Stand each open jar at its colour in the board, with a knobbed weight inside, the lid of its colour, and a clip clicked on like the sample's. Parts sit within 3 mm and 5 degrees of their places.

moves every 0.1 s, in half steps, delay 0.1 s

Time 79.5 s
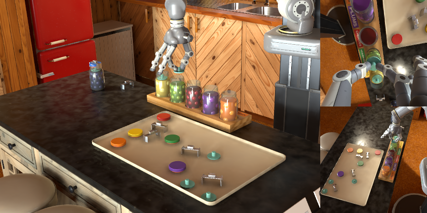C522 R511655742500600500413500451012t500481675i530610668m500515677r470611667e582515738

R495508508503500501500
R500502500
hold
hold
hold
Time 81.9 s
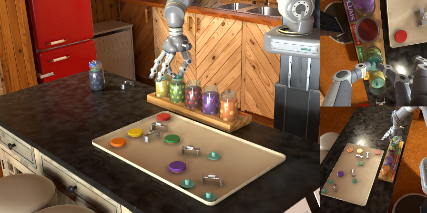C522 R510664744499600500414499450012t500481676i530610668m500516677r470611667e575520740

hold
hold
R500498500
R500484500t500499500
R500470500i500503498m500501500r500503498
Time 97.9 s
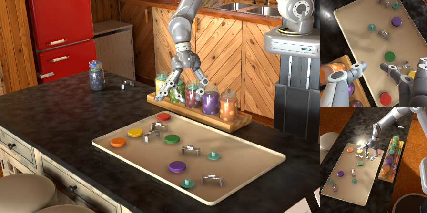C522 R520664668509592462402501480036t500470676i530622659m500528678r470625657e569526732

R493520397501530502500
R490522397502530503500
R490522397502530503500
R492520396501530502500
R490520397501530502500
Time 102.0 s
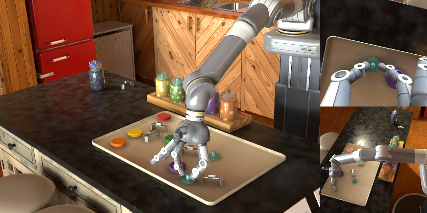C522 R513695585485597479421500561020t500478676i530621660m500521678r470625657e586582660

Rt500499500m500496500
Rt500498500m500496500
Rm500496500
Rt500499500m500496501
Rm500496501
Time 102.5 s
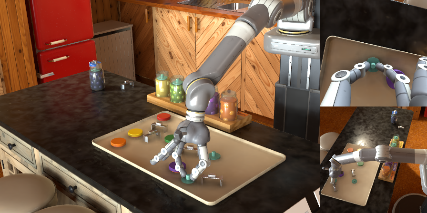C522 R513695585484597479421500561015t500478676i530621660m500515678r470625657e586582660

Rm500496501
Rt500503499i500503497m500498499r500499501
Rt500504499i500500499m500497498r500495504
R501500502t500506499i500498501m500496498r500493506
R501486502i500498501r500493506
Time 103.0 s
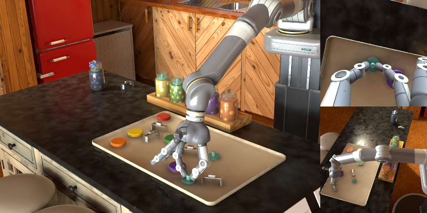C522 R513695585484597479421500561013t500477676i530619662m500513678r470622659e586582660

R501470502r500492506
R504452514i500502498r500495504
R508446533502498499500t500503499
R511444554500494500500r500497502
R516452574500488500500i500505496r500498501
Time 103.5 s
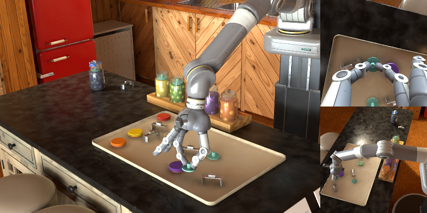C522 R514685589485597479420500560010t500479676i530611668m500513678r470614666e588572661

R521458590502480499500
R522464596502472499500r500498501
R524470600502466499500
R523474601502464499500
R523474601501464497500
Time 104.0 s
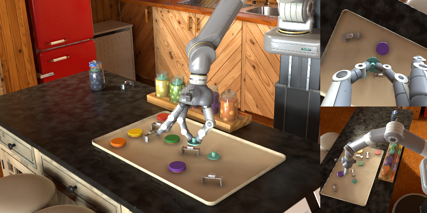C522 R520675615489596476408499539010t500479676i530612668m500513678r470611668e587545676

R523474601501464497500
R523474601501462497500
R522474599502462499500
R520474600502464499500
R521474602501464497500
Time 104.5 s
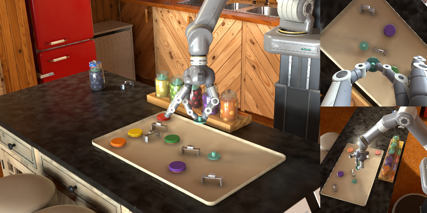C522 R527667642498596474400499504010t500479676i530612667m500513678r470611668e581529699

R521474602501464497500
R522474599501462497500
R522476599501462497500
R522476599502464496500
R522474599502464499500
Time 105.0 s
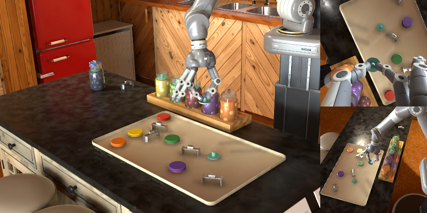C522 R534660670507596475405499469010t500479676i530612667m500513678r470610668e582519719

R520474600502464499500e518476561
R521474602501470497500
R521476602501476497500
R521484594502482499500
R520494584502490499500
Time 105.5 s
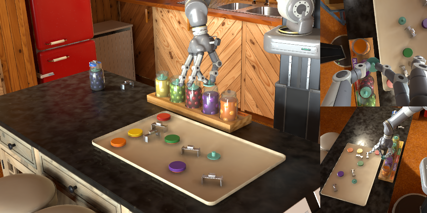C522 R540653697514597478417499444010t500479676i530612667m500513678r470610668e589512735

R512510556
R505520527
R501516509
R498504501502500499500
hold
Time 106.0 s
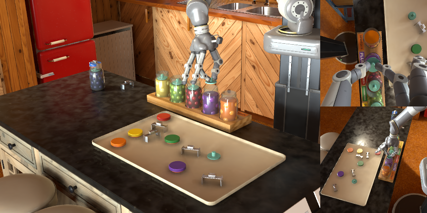C522 R543656708515597479419500442010t500480676i530612667m500513678r470610668e590511740

R500500500
hold
hold
hold
R499506503
R499512505
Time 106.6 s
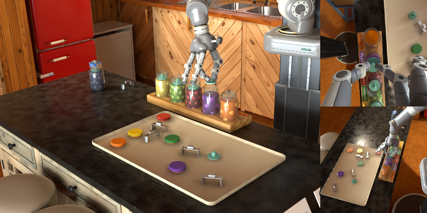C522 R543656708515597479419500442010t500480676i530612667m500513678r470610668e590511739

R499516503
R501518502
R500518500
R500518500
R500516500
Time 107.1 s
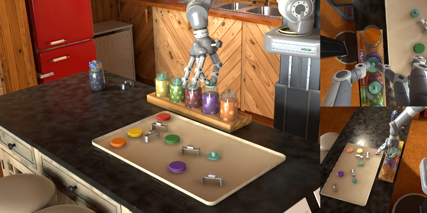C522 R542660708515597479419500442010t500480676i530612667m500513678r470610668e586513739

R500514500
hold
hold
hold
R500500500t500501499i500503498m500498499
Rt500501500i500501500m500499500
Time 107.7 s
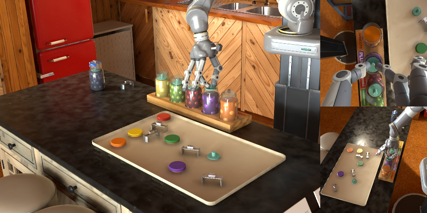C522 R542663708515597479419500442010t500480676i530612667m500513678r470610668e584514739

Rt500498500m500502500
Rt500498500m500502500
Ri500498501
Ri500497502
R500492500
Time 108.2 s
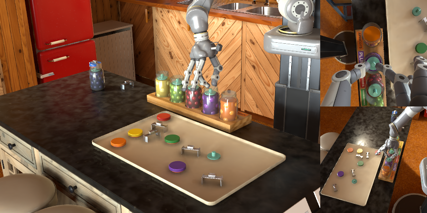C522 R542663708515597479419500442013t500478676i530612667m500515678r470610668e584514739

R500478500t500498500i500498502
R501468502t500501500i500504497m500503500r500505497
R500466500t500502500i500511492r500509493
R500474500r500511492
Ri500511491r500509493
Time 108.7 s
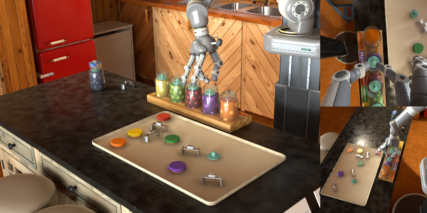C522 R542657708515597479419500442016t500478676i530613667m500517678r470614665e589511739

Rr500506495
hold
Ri500504496r500501499
Rr500504497
hold
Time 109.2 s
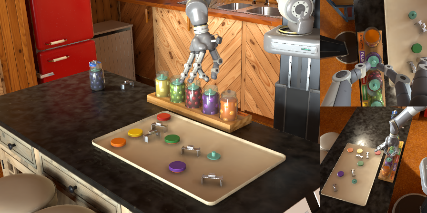C522 R542656708515597479419500442015t500479676i530622660m500518678r470621660e590511739

Ri500504496r500502498
Ri500503497r500501499
R500494496t500492500m500509500
R501484490t500490500m500511500
R499484468i500503497
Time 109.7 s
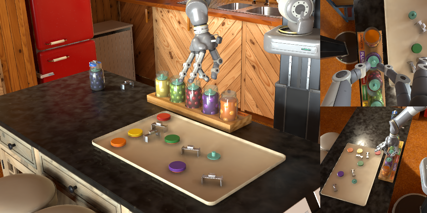C522 R542655708515597479419500442017t500479676i530621661m500519678r470625657e590511739

R497494437501500502500m500505500
R494504411504500502500
R494512399507500503500i500503497
R494516396508500505500
R494514396507500508500i500503497
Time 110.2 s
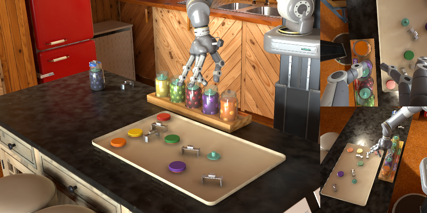C522 R541655690514597482419501442036t500470676i530619662m500529678r470625657e589512731

R495514398507500508500i500506494
R494514396509502507500i500507494
R494516396509502507500
R494518396507500508500i500503497
R495522398507500508500i500503497
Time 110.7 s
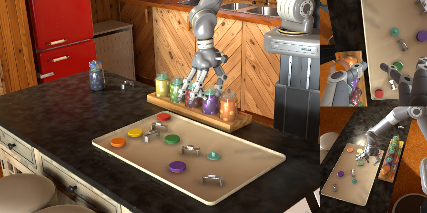C522 R539659661509599490418501442036t500470676i530622660m500529678r470625657e585519712

R494524399507500508500i500502498
R494530404507502508500i500503497
R496538407507502508500i500505496
R496544419506500506500
R497548432503500505500
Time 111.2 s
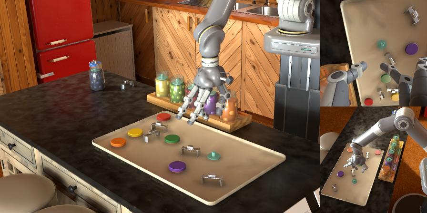C522 R538667634503600498417501444036t500470676i530621661m500529678r470625657e585532691

R496552451502500503500
R497556467
R497554479
R499542491
R502526499
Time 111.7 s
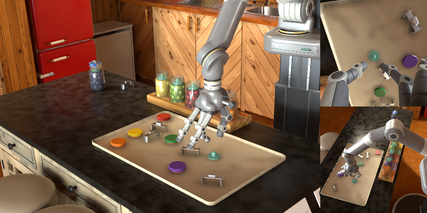C522 R537682621501600501418501443036t500470676i530623658m500529678r470625657e582547678

R500510500
hold
hold
hold
hold
R501508502t500505500i500501499m500495500
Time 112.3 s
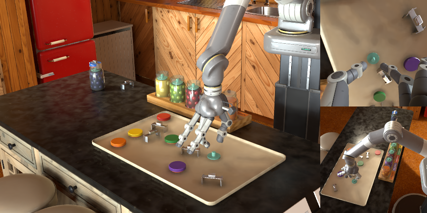C522 R537685621501600500418501443036t500470676i530623658m500529678r470625657e582549677

R500520500
R500536500t500505500m500495500
R498544501t500505500i500502498m500495500
R498538501t500505500m500495500
R500524500t500505500m500495500
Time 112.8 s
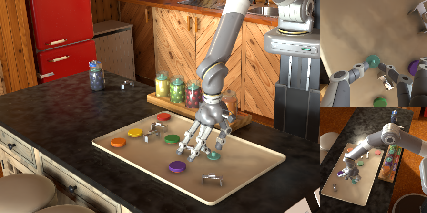C522 R537693621501600500418501443024t500475676i530622659m500523678r470625657e580553675

R500510500t500505500m500495500
Rt500505500m500495500
Rt500505500m500495500
R500500500t500505500m500495500
Rt500501499m500498499
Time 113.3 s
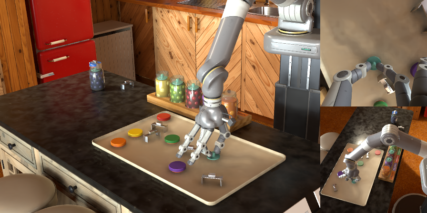C522 R537695621501600500418501443012t500481676i530622659m500516678r470625657e579555675

Rt500502499i500499500m500495498r500495504
Ri500498502r500493506
Rt500504499i500497502m500494498r500493506
Ri500499501r500492506
Rr500493505
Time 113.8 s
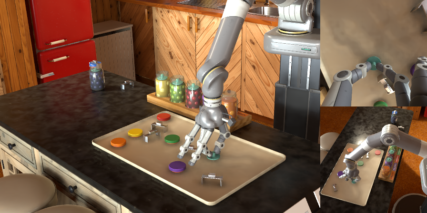C522 R537695621501600500418501443011t500482676i530617664m500515678r470618662e579555675

R500498500
R500484500i500501499r500496503
R501466502
R502440503
R502418508i500498501
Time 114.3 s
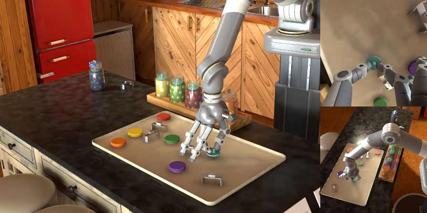C522 R537690621501600500418501443010t500482676i530617664m500516678r470611667e580553676

R504410514
R506416522i500496502
R509422532i500495503
R514426543
R517436553
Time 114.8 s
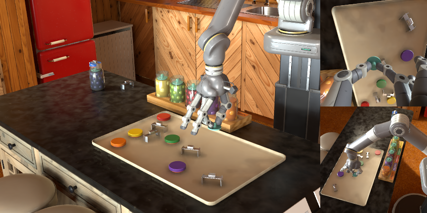C522 R539667627500600500418500443010t500482676i530612667m500516678r470611668e586536684

R520446560502498499500
R522458568
R525470578
R528482586
R531488591500498500500
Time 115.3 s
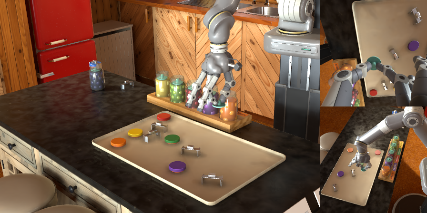C522 R545655646500600500418500443010t500482676i530611667m500516678r470611668e594521698

R531494595
R531498600
R532500602
R533500599
R532500593502498499500
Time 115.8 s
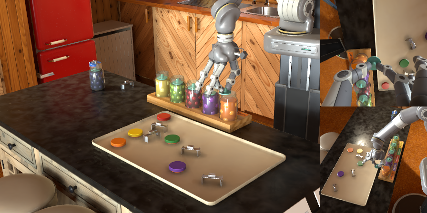C522 R554654673500600499419499442010t500482676i530610667m500516678r470611668e602510714

R529502585
R519508559
R509512532
R503510510
R501504502
